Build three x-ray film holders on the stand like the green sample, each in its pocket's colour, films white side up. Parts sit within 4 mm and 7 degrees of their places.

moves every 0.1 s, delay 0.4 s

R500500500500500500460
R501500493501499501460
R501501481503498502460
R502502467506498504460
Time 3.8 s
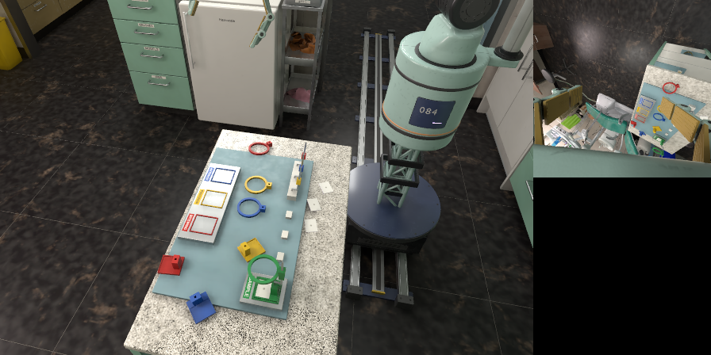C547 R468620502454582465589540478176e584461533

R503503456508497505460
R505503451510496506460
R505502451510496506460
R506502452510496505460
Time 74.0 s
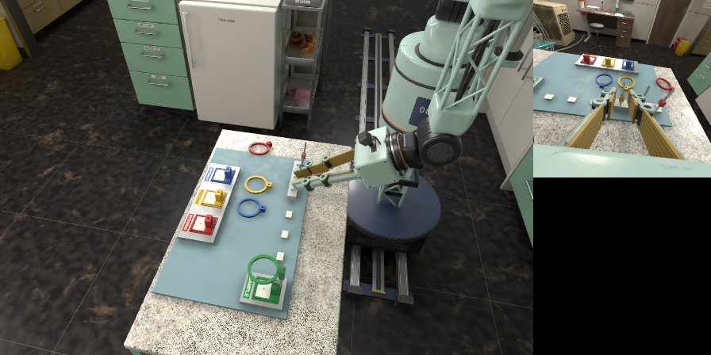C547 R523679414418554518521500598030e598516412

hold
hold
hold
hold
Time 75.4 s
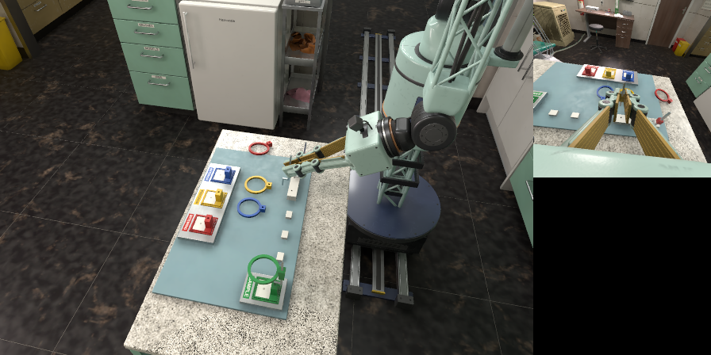C547 R514666413419555519522499598011e595505423

R455497493499498500500
R462502494
R472508496
R483513497499499501500
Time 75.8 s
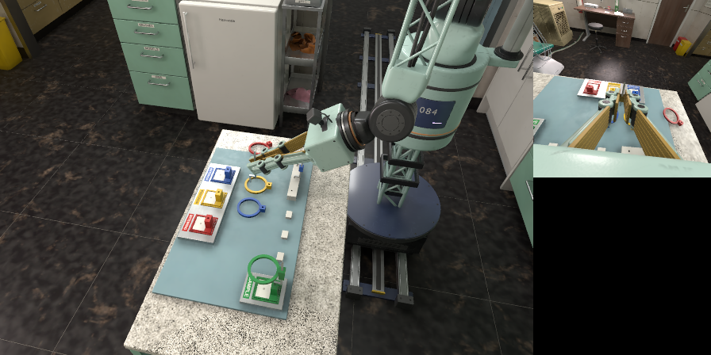C547 R494661410420557519523499597011e583503431

R492512499
R498509500
hold
hold
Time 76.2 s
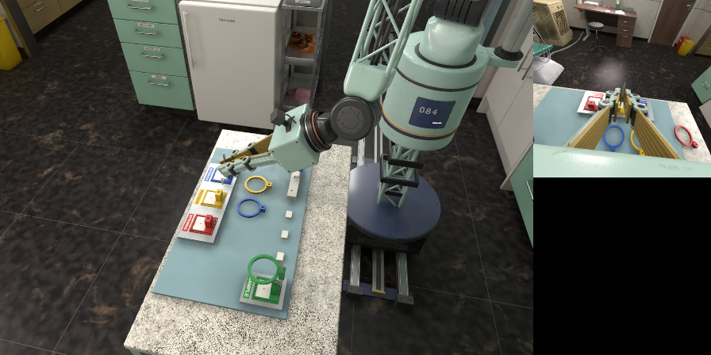C547 R475661408421559518522499597011e574506434

hold
R500503499
R501505499
R501506500
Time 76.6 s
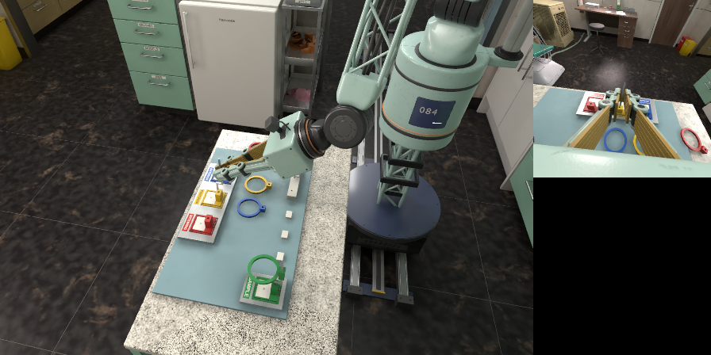C547 R473665407420558518522500598011e571509433

R501506500
R500506500
R499505500
R500503500
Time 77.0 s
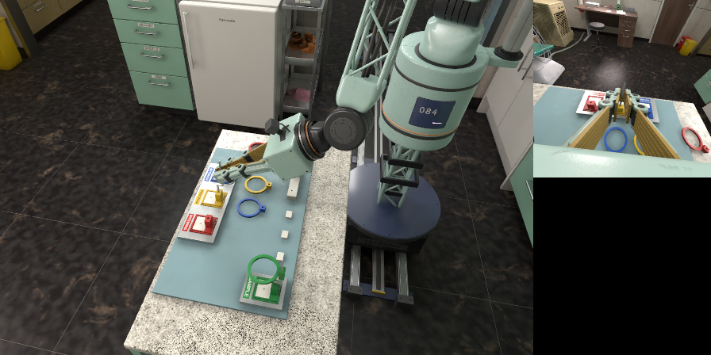C547 R473666407421558518522500598011e571510432

hold
hold
hold
R499503500
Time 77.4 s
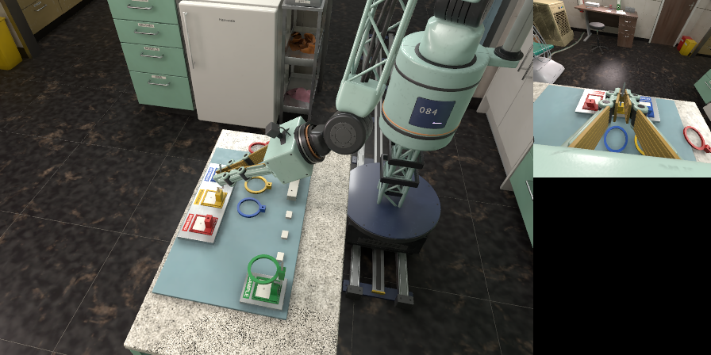C547 R473668407420558518522500598011e570512431

R499506500
R499507500
R500504500
R500502500
R499501500500500499517
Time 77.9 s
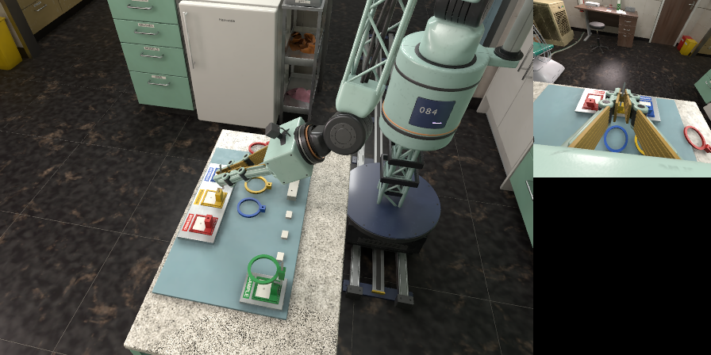C547 R473669407421558518522500598011e570512431

hold
hold
hold
hold
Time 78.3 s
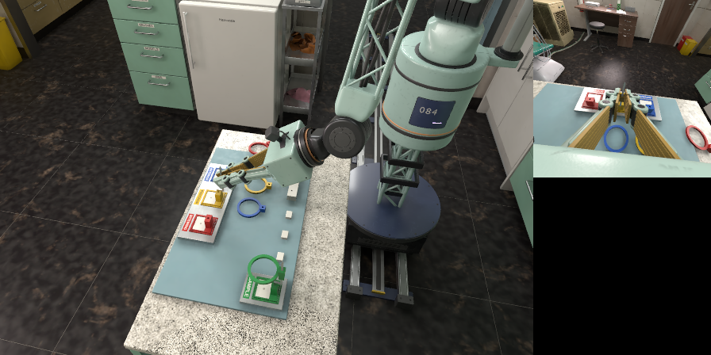C547 R473671407420558518522500598011e569514430

hold
R502499500
R508493499
R515485497
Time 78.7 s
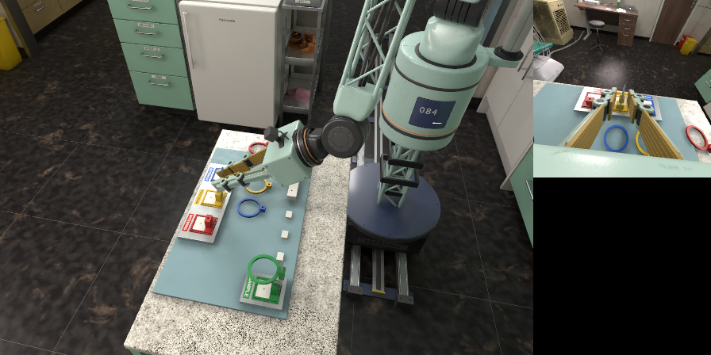C547 R472671407421559518522500598028e569514430

R520476497
R524471498500500501503
R534474500
R543481501
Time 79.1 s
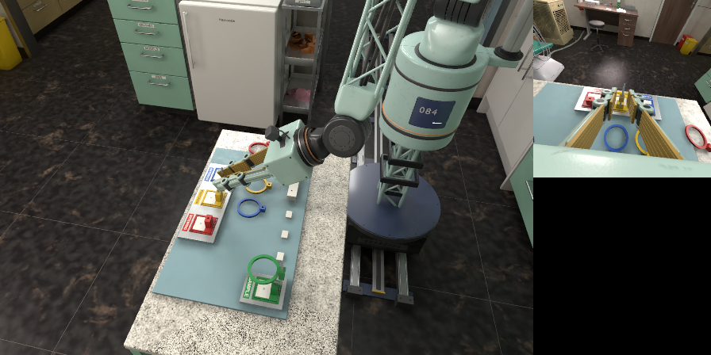C547 R474670407421559518522500598028e570513431

R548491503
R550498505501501501500
R550504507
R549507509
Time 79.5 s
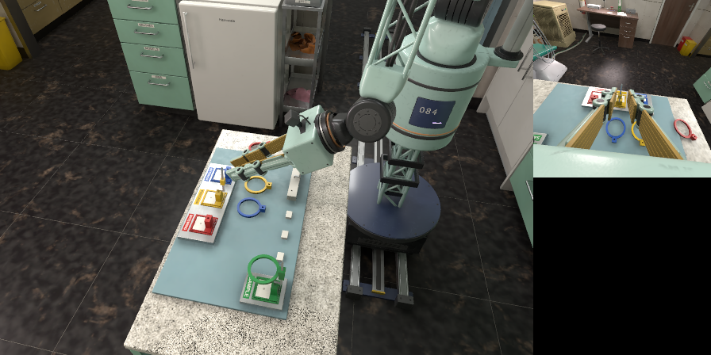C547 R482660406420558517521501598028e580503433

R548511512
R547514514502501500500
R542517518
R536518520501501500500
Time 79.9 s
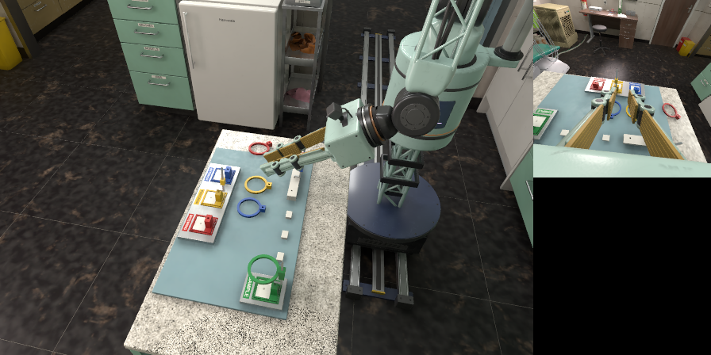C547 R506657408419557516520501598031e593498430

R525516522
R517515523
R507513521501502499500
R501511517
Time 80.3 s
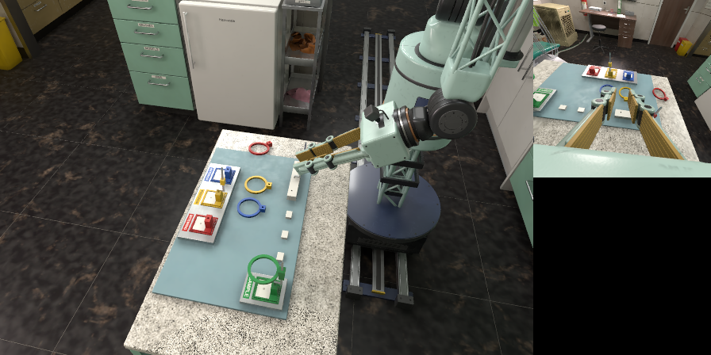C547 R523661413419556516520501598031e604500423

R497508510
R496506504
hold
hold
